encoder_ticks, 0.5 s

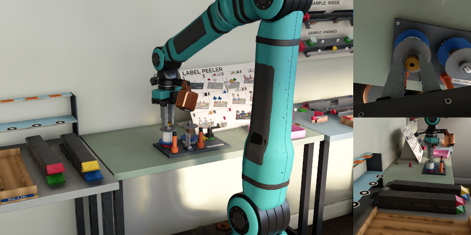R joints -25 -9 127 0 62 165, 481 193 98, 0 0 -100, 63 -77 0, 21. Camera -1042 405 568, 95 -15 -28, -16 -99 -1
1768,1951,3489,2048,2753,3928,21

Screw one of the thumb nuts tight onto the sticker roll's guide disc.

1769,1951,3488,2048,2755,3947,36
